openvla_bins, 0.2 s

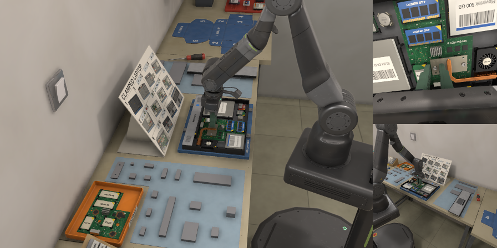R 103 -8 1494, 2 80 60, -23 59 -77, 17. Base. Camera 1744, -2 -80 -60

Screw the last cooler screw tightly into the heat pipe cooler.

128 128 128 128 128 127 0 128 128 128
